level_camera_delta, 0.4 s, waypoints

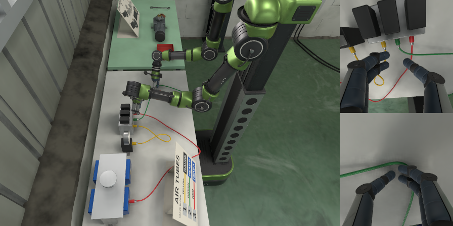R -57 1188 1154, 0 100 -1, 20 1 98, 4, tips 0 -10 146, 12 12 147, -12 10 147. L -146 1039 823, -6 100 -5, 22 6 97, 27, tips 0 22 145, 12 -22 146, -12 -22 147. Base. Camera 2057, 3 79 61, 100 -4 0

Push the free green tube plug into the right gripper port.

R422501507501502500508t500499499i500516504m500500500 L500500501500500500501t500500500i500500500m500500500 B500500500
